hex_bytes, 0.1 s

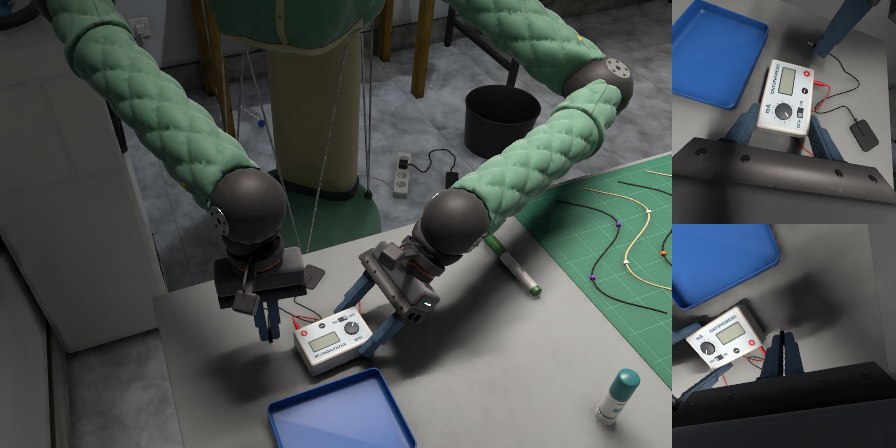R -93 663 484, 5 99 -12, -98 2 -19, 5. L 28 687 503, -63 70 -32, -46 -1 89, 65. Camera 711, 0 69 72, 100 0 0

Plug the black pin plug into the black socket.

7667348118557FC72AFFF8068057FF7FF80080180E
